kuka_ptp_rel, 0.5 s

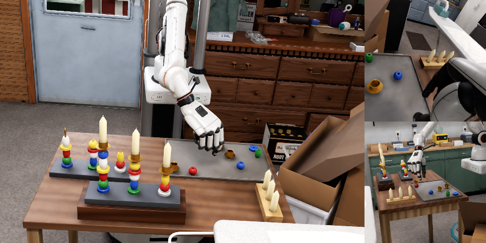R joints 5 28 109 47 46 -104, 621 95 98, -12 13 -99, 71 70 0, 22, tips 21 36 176, 22 97 178, 9 62 106, -14 57 94, -30 55 84. Torso joints 536. Camera 1935 -219 874, -88 14 -45, 12 99 8

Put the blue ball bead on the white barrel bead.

PTP_REL {A1 -13.02, A2 1.55, A3 1.60, A4 12.09, A5 -12.11, A6 3.61}
GRIP(22.2)
